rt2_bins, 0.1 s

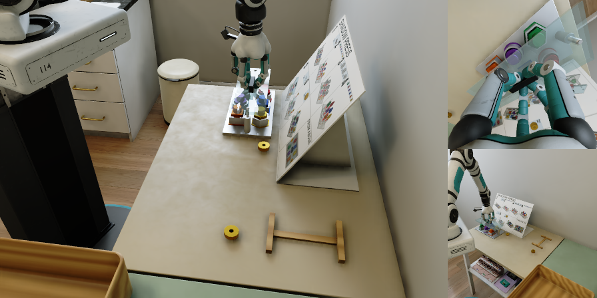R 420 395 884, 4 2 -100, 94 33 4, 11, tips 0 -10 145, 18 -11 142, 7 13 146, -7 13 146, -20 -10 142. Base. Camera 834 -488 1418, -39 68 -62, 87 49 -1

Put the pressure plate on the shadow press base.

0 129 128 126 128 128 128 227 128 128 128 128 128 128 128 128 128 128 128 128 128 128 128 128 128 128
